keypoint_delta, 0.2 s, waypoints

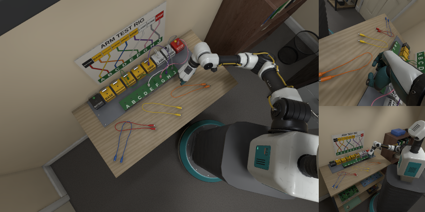R 169 1004 364, 5 99 12, -65 13 -75, 11, tips 17 28 106, 17 66 108, 7 43 74, -10 40 66, -21 39 59. Base. Camera 1096, 1 98 19, 100 -1 0

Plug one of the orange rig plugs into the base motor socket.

R525512528536497463542494458t500500500i500500500m500501500r500500500l501500500 B500500500
